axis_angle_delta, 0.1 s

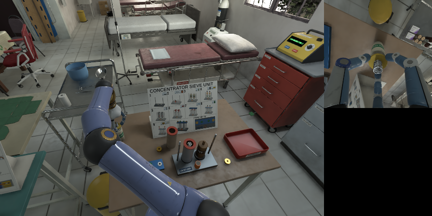R 594 255 124, 0 0 -100, 99 -10 0, 40, tips 0 -28 146, 25 14 146, -24 13 146. Base. Camera 21 133 760, 71 -16 -69, -23 -97 0

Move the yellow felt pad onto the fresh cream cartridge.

position: 0.0 0.0 -0.5; rotation: -0.22 -0.68 0.70 0.1; gripper: 2.5; thumb: 0.0 0.6 -0.2; index: -0.7 -0.5 -0.3; middle: 0.5 -0.3 -0.1
base: 0.0 0.0 0.0
